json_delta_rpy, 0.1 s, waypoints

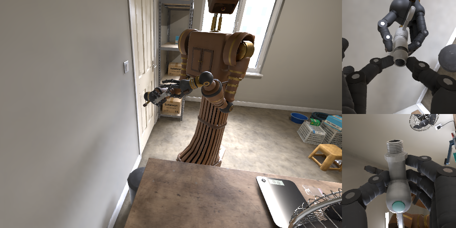R 512 18 1091, 17 93 32, -38 36 -85, 18, tips 0 -20 145, 23 16 147, 0 16 147, -23 16 147. L 470 69 1135, 44 -73 -52, -57 21 -79, 15, tips 0 19 144, 23 -77 145, 0 -14 146, -23 -78 145. Camera 1022 770 1491, -55 -68 -49, -79 61 4

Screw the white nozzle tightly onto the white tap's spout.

{"right": {"position": {"x": -0.4, "y": 0.8, "z": 0.1}, "rotation": {"roll": -0.2, "pitch": 0.7, "yaw": 0.5}, "grip": 0.03, "thumb": {"thumb_x": 0.0, "thumb_y": 22.8, "thumb_z": -10.3}, "index": {"index_x": 0.0, "index_y": -12.9, "index_z": -4.9}, "middle": {"middle_x": 0.0, "middle_y": -13.7, "middle_z": -4.8}, "ring": {"ring_x": 0.0, "ring_y": -13.9, "ring_z": -5.7}}, "left": {"position": {"x": 1.1, "y": -0.7, "z": 0.0}, "grip": 0.01, "thumb": {"thumb_x": 0.0, "thumb_y": -12.6, "thumb_z": -4.9}, "index": {"index_x": 0.0, "index_y": -0.1, "index_z": -0.1}, "middle": {"middle_x": 0.0, "middle_y": 17.9, "middle_z": -8.3}, "ring": {"ring_x": 0.0, "ring_y": 0.2, "ring_z": 0.1}}}
